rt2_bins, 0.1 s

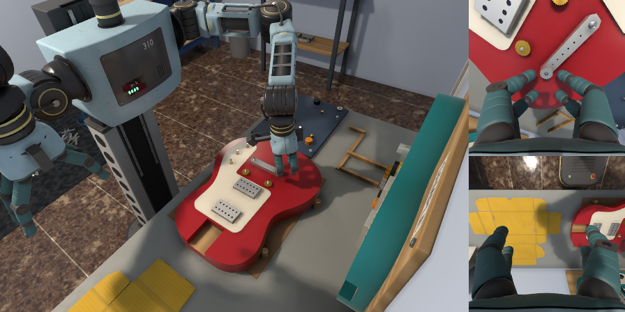R 354 -361 321, 0 0 -100, 0 100 0, 112, tips 19 -66 131, 19 66 131, -19 66 131, -19 -66 131. L 514 91 74, 7 5 -100, -64 77 0, 30, tips 18 23 131, 19 -24 131, -19 -21 131, -19 21 131. Base. Camera 776 -415 684, -47 53 -71, 80 60 -7

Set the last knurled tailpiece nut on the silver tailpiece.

0 128 128 128 128 128 128 0 128 128 128 128 128 128 128 128 128 128 128 128 128 130 133 128 128 131 192 128 128 128 128 128 128 128 128 128 128 128 128 128 128 128
